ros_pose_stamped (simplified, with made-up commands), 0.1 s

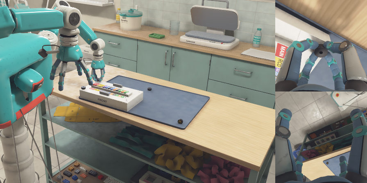R 391 -150 367, 0 0 -100, 0 100 0, 126, tips 0 -73 123, 72 0 123, 0 72 123, -72 0 123. L 198 569 76, -1 1 -100, -86 51 1, 19, tips 0 16 122, 16 0 122, 0 -16 122, -16 0 122. Base. Camera 848 -1022 756, -22 89 -40, 97 26 4
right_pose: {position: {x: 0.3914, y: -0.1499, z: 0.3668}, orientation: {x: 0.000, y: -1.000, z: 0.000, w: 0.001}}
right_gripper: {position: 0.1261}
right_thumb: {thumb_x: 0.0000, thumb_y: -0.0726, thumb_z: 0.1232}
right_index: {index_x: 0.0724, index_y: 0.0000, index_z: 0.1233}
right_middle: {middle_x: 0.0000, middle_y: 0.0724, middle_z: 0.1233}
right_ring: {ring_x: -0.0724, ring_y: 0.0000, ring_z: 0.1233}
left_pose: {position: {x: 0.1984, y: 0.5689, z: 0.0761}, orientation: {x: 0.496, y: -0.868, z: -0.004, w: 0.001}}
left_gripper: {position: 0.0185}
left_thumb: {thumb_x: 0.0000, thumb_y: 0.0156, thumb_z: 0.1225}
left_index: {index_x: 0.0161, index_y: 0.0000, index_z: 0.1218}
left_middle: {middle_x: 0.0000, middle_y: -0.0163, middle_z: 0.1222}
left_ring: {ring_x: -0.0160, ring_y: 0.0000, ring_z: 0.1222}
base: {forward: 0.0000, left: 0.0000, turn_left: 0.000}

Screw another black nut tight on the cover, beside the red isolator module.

right_pose: {position: {x: 0.3913, y: -0.1497, z: 0.3670}, orientation: {x: 0.000, y: -1.000, z: 0.000, w: 0.000}}
left_pose: {position: {x: 0.1980, y: 0.5681, z: 0.0750}, orientation: {x: 0.273, y: -0.962, z: -0.004, w: 0.000}}
left_gripper: {position: 0.0041}
left_thumb: {thumb_x: 0.0000, thumb_y: 0.0036, thumb_z: 0.1161}
left_index: {index_x: 0.0005, index_y: 0.0000, index_z: 0.1140}
left_middle: {middle_x: 0.0000, middle_y: 0.0011, middle_z: 0.1128}
left_ring: {ring_x: 0.0019, ring_y: 0.0000, ring_z: 0.1124}
base: {forward: 0.0002, left: 0.0000, turn_left: 0.000}
